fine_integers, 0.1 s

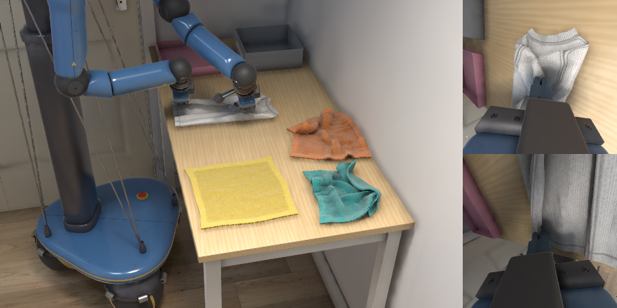R 285 30 26, -14 54 -83, 21 -80 -56, 4. L 511 10 31, -1 57 -82, 25 -79 -56, 2. Base. Camera 620 -1685 1093, -8 80 -60, 100 9 0
28533,2961,2601,-25293,-3175,935,380,51050,1043,3113,-25148,-3180,-838,242,0,0,0

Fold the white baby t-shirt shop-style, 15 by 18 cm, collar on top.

28547,2945,2601,-25288,-3176,933,2380,51072,1030,3096,-25152,-3179,-836,2442,1,17,-1
